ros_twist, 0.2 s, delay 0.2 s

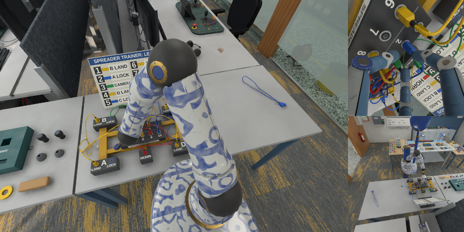R 455 241 903, 60 6 -80, 78 15 60, 27, tips 0 -21 147, 17 10 147, -22 11 148. Base. Camera 11 134 1585, 56 -13 -81, -23 -97 0

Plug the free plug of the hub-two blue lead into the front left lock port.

twist: {linear: {x: -0.037, y: -0.064, z: 0.150}, angular: {x: -0.52, y: 0.37, z: 0.18}}
gripper: {position: 0.024}
thumb: {thumb_x: 0.000, thumb_y: 0.000, thumb_z: 0.000}
index: {index_x: 0.000, index_y: 0.000, index_z: 0.000}
middle: {middle_x: 0.000, middle_y: 0.000, middle_z: 0.000}
cmd_vel: {linear: {x: 0.000, y: 0.000}, angular: {z: 0.00}}
